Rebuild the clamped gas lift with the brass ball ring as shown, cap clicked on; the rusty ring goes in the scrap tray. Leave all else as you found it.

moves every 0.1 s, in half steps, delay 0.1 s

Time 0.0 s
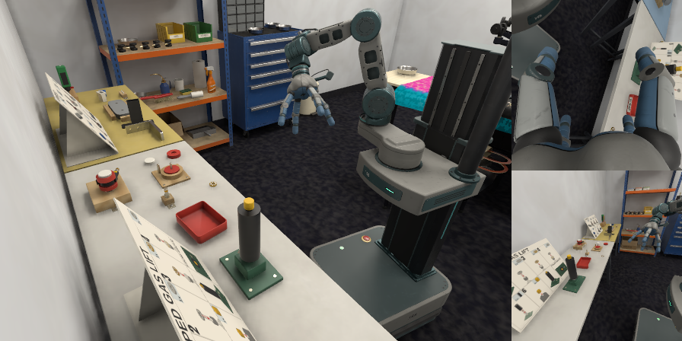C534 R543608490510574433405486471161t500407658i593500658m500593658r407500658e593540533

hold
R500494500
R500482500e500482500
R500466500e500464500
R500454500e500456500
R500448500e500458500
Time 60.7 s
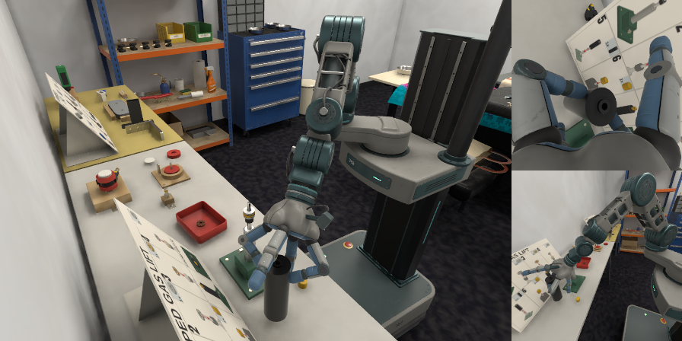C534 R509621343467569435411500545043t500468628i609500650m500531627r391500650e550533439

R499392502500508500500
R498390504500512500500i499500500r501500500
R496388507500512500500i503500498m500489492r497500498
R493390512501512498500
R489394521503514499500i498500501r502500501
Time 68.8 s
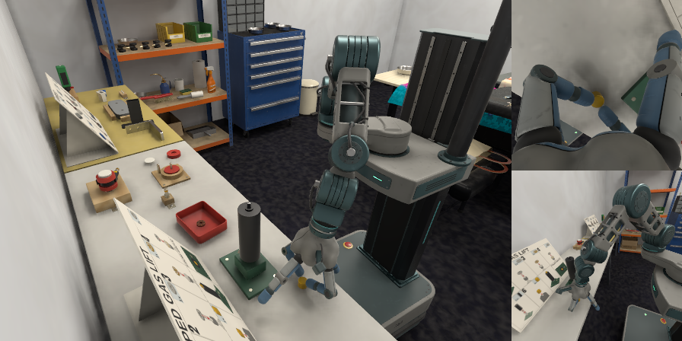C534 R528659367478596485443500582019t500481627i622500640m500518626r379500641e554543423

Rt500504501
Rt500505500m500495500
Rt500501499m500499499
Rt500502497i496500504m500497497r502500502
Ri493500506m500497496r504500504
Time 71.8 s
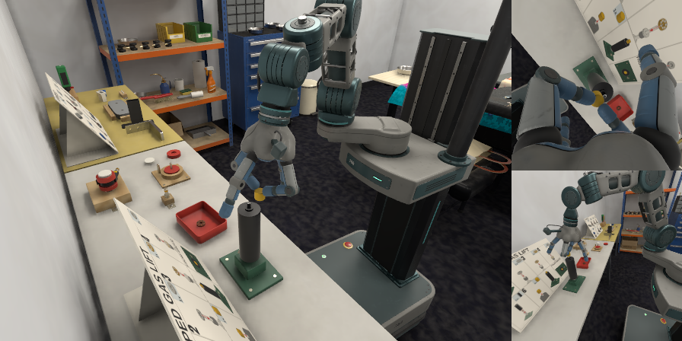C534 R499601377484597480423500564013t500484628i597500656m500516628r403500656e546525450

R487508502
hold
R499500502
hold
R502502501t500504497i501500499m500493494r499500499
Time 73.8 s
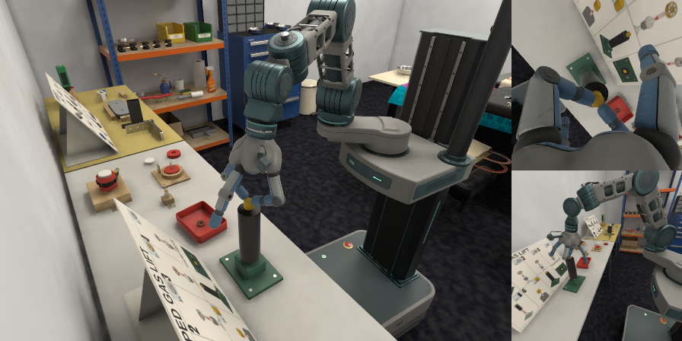C534 R497609378484597480423501564013t500484628i597500656m500515628r403500655e544526449

hold
Rt500505496m500492492
R500494500t500502499m500497498
Rt500499500m500501500
R500492500t500496500m500504500
R502482501t500494500m500506500
R502468501t500484500i513500493m500516499r488500494
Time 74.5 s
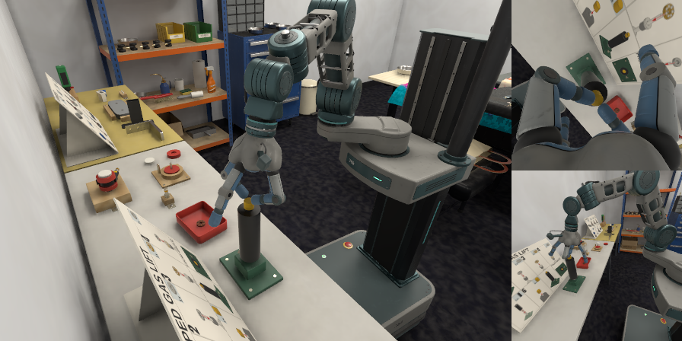C534 R497607378484597480423501564017t500482628i597500656m500517628r403500655e545526449

R507448508492500507500t500480514i517500490m500521515r482500490
R514436517483498514500i517500490r485500491
R525440534479498518500i514500490m500511512r486500490
R534456546475500521500i511500491r489500491
R542468552472500521500r491500493
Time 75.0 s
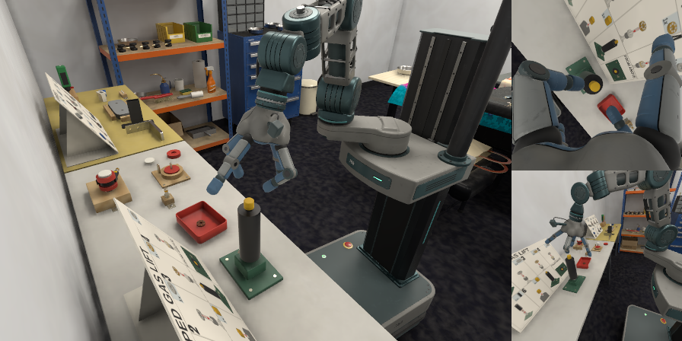C534 R500593382474591468423500563060t500460642i617500644m500539642r384500644e555518467

R545474556472500521500i505500495r494500495
R545478559475500521500
R544478558476498519500
R538480548481498515500
R528486536488500509500
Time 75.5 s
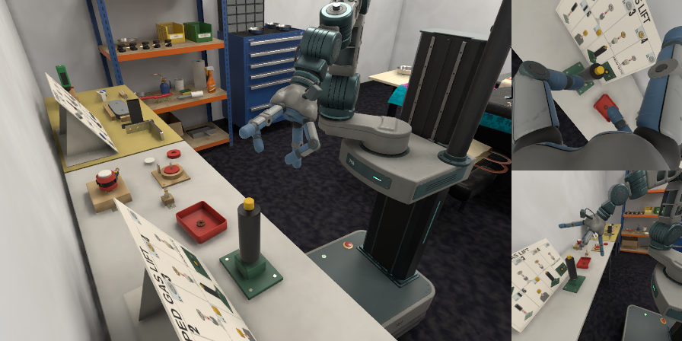C534 R513585398457572446422500563060t500460642i624500638m500539642r376500638e569515495

R514494517
hold
hold
hold
hold
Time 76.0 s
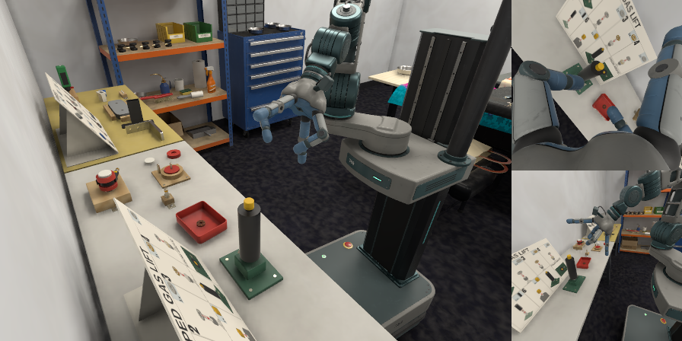C534 R514584400455571445422500563060t500460642i624500638m500539642r376500638e570516499

hold
hold
hold
hold
hold
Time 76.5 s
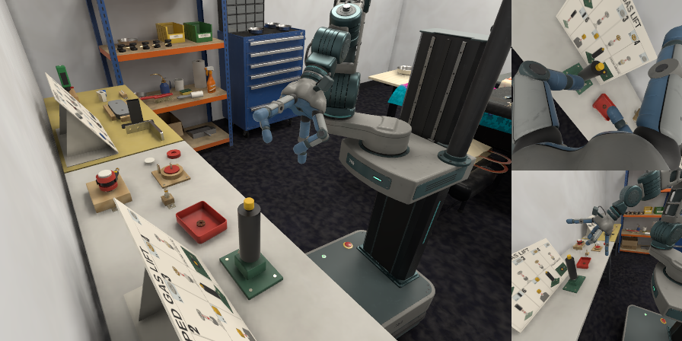C534 R514584400456571445422500563060t500460642i624500638m500539642r376500638e570516499

hold
hold
hold
hold
hold
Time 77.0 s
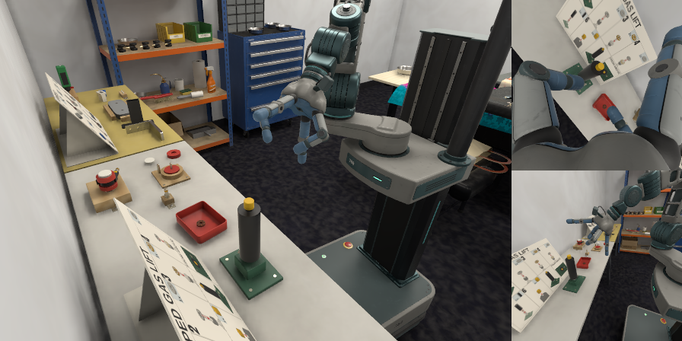C534 R514584400456571445422500563060t500460642i624500638m500539642r376500638e570516499

done
